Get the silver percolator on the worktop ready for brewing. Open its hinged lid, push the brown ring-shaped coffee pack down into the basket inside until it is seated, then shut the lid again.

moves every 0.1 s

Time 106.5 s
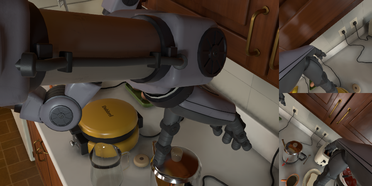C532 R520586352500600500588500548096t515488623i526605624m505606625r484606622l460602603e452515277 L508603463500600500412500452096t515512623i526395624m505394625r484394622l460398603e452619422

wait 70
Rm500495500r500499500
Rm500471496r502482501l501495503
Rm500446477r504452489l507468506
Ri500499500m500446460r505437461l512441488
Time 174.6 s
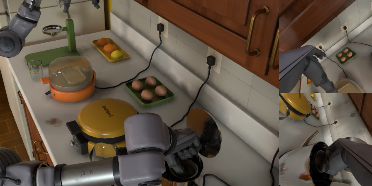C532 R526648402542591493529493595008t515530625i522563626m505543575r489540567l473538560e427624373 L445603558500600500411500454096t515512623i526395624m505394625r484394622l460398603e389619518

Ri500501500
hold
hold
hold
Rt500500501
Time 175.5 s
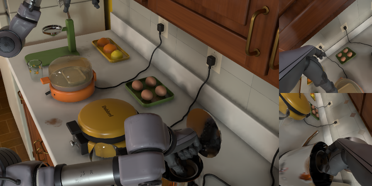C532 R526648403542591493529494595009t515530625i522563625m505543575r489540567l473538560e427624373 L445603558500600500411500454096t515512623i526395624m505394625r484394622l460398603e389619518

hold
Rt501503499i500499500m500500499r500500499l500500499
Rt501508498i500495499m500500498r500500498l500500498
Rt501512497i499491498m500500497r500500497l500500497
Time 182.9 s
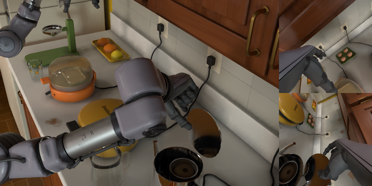C532 R527617412559581503509490599031t515515624i523578626m505544574r489540566l473538559e432616374 L445603558500600500411500454096t515512623i526395624m505394625r484394622l460398603e389619518

R512470520500492491500
R521480520500493492500
R526491519500495494500
R525500517500496496500
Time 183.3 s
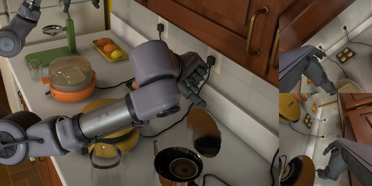C532 R535607421567574510497490599031t515515624i523578626m505544574r489540566l473538559e438611384 L445603558500600500411500454096t515512623i526395624m505394625r484394622l460398603e389619518

R522511514
R518519512
R515522509
R510521506
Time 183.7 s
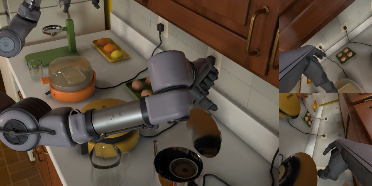C532 R542615426567573511495489599031t515515624i523578626m505544574r489540566l473538559e441608392 L445603558500600500411500454096t515512623i526395624m505394625r484394622l460398603e389619518

R501514500500500499500
R490508494
R481501487499500500500
R475500483499500502500
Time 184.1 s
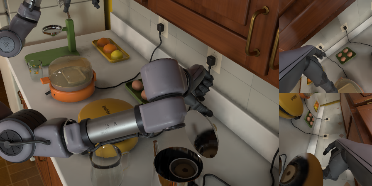C532 R539617424568573511495490599031t514515624i523578626m505544574r489540566l473538559e439613388 L445603558500600500411500454096t515512623i526395624m505394625r484394622l460398603e389619518

R473501481500500504500
R471503480500500505500t501499500
R471508479499500506500
R471513479499500508500t502499501
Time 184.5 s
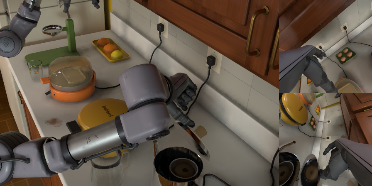C532 R526619415562578509496491600031t514515624i523578626m505544574r489540566l473538559e432617377 L445603558500600500411500454096t515512623i526395624m505394625r484394622l460398603e389619518

R474518481499500509500
R478521483499500509500
R481524485499500509500t501498500
R485524488500500508500
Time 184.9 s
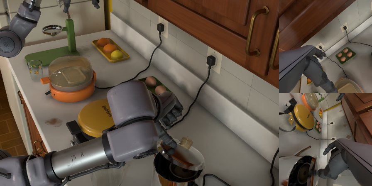C532 R518627409554584508498493600031t515515625i523578626m505544574r489540566l473538559e426619367 L445603558500600500411500454096t515512623i526395624m505394625r484394622l460398603e389619518

R489520492500500506500
R493517495
R496511497
R498508498
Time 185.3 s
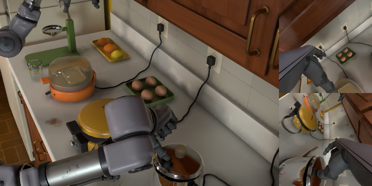C532 R514634406549587507498493600033t516513625i523578626m505544574r489540566l473538559e423621364 L445603558500600500411500454096t515512623i526395624m505394625r484394622l460398603e389619518

R499504499
R499503500
R499502500t500500499
R500502500t500501499
